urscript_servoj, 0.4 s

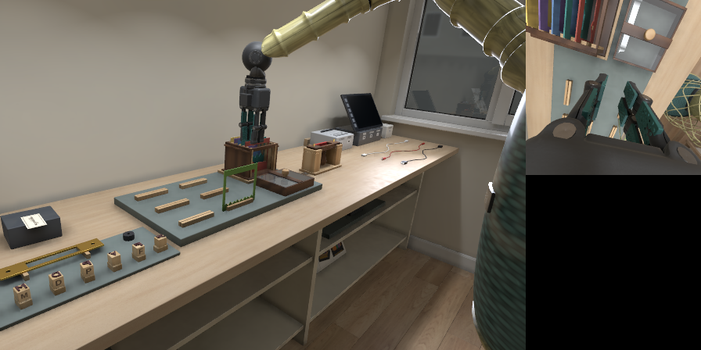R joints 135 34 22 93 -49 -57 -54, 797 -363 197, 1 0 -100, -98 21 -1, 30. Torso joints 594. Camera 265 543 424, 45 -84 -32, -87 -49 7
servoj([2.3599, 0.5990, 0.3778, 1.6292, -0.8572, -0.9963, -0.9475])
rq_move(186)
set_torso([0.594])

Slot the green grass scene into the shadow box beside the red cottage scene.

servoj([2.3832, 0.5208, 0.4046, 1.7529, -0.8495, -0.9301, -0.8044])
